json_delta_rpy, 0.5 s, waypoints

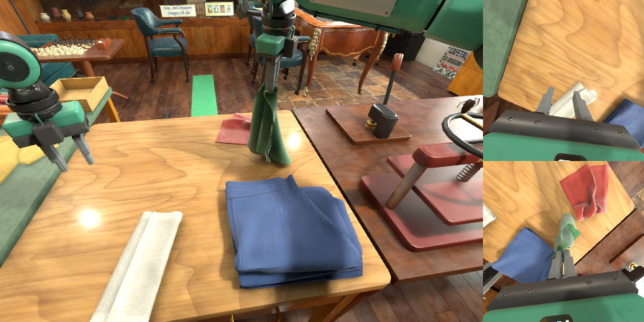R 666 -162 1074, 10 -1 -100, 81 -58 9, 4. L 535 291 985, 0 0 -100, 34 -94 0, 39. Base. Head -8 42. Camera 138 -11 1307, 73 -10 -67, -14 -99 0

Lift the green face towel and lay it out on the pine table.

{"right": {"position": {"x": -3.7, "y": 96.0, "z": 80.2}, "rotation": {"roll": -4.3, "pitch": -8.9, "yaw": 16.7}, "grip": 0.00}, "left": {"position": {"x": 0.1, "y": 0.2, "z": -0.2}}, "head": {"pan": 0.1, "tilt": 0.1}}
